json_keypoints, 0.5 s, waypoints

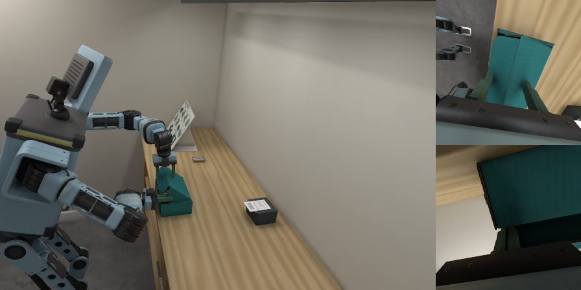R 510 -112 949, 100 -2 -7, 2 100 -2, 2. L 511 13 997, 10 0 -100, 99 -3 10, 64. Base. Camera 262 -1230 1754, 35 84 -41, 94 -33 10
{"right": {"points": [390.0, -109.7, 958.4, 509.4, -123.5, 949.6, 509.9, -101.4, 949.3]}, "left": {"points": [499.9, 13.3, 1116.7, 553.1, 11.7, 1001.3, 469.9, 14.5, 993.3]}, "base": [0.0, 0.0, 0.000]}

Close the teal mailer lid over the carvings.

{"right": {"points": [371.5, -109.2, 965.1, 490.4, -130.8, 954.4, 491.4, -94.6, 953.9]}, "left": {"points": [497.6, 13.3, 1112.4, 553.6, 11.9, 998.3, 470.6, 14.8, 988.2]}, "base": [0.1, 0.0, 0.000]}
